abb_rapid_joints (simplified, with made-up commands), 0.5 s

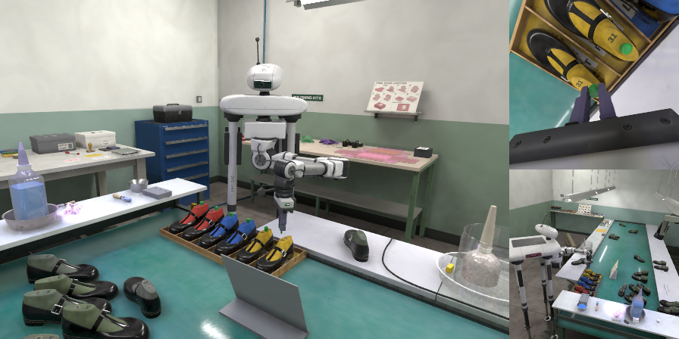R joints -62 89 81 118 86 98 29, 669 23 831, 0 -1 -100, -100 -8 0, 14. Torso joints 521. Base. Camera 1774 -180 1326, -97 8 -24, 8 100 2
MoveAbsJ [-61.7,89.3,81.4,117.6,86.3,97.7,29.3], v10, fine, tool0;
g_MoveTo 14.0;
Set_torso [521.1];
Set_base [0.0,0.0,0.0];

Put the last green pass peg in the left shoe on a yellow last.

MoveAbsJ [-62.7,89.3,81.9,115.7,87.2,97.5,32.3], v40, fine, tool0;
g_MoveTo 0.1;
Set_base [-0.1,0.1,0.0];
